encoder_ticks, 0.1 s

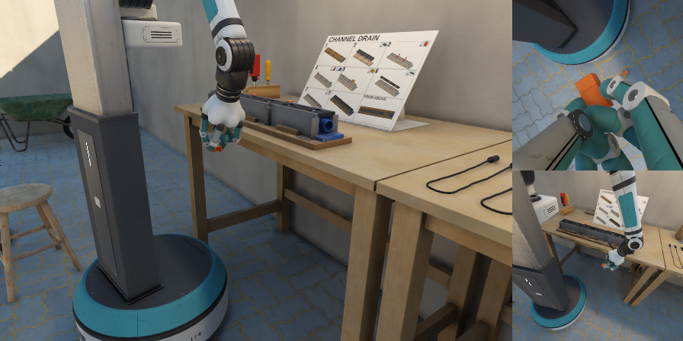R joints 95 61 90 2 53 3, 28 -455 859, 6 42 -91, -15 -89 -42, 18, tips 0 29 97, 16 -5 150, 5 -10 115, -6 -9 116, -16 -5 150. Torso joints 823. Base. Camera -493 -1157 1100, 65 68 -34, 72 -69 -1
3125,2745,3073,2071,2653,2084,18,0,29,97,16,-5,150,5,-10,115,-6,-9,116,-16,-5,150,823,0,0,2048

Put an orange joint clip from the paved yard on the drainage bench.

3102,2670,3105,2080,2684,2101,18,0,28,99,8,-4,147,-4,-12,106,3,-10,108,-8,-4,147,823,0,0,2048
